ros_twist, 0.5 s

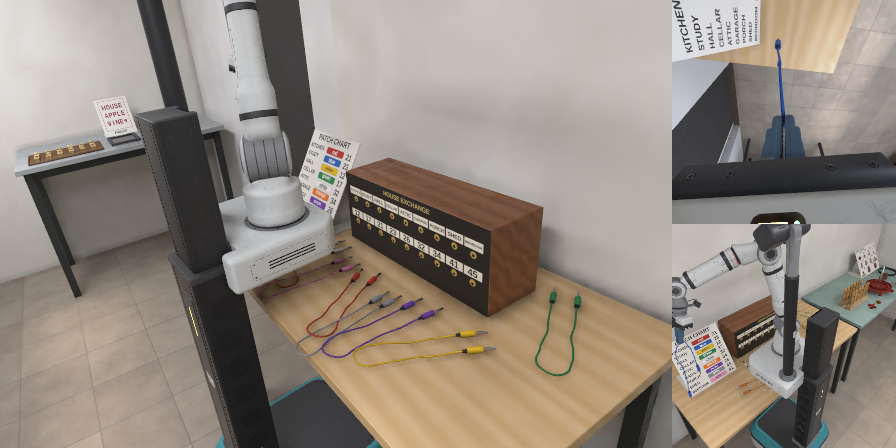R 255 463 459, -4 25 -97, -99 -14 1, 3. Base. Camera -394 -962 682, 49 76 -43, 80 -59 -11

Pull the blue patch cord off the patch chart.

twist: {linear: {x: -0.002, y: -0.077, z: -0.064}, angular: {x: 0.01, y: 0.00, z: 0.68}}
gripper: {position: 0.000}
cmd_vel: {linear: {x: 0.000, y: 0.000}, angular: {z: 0.000}}
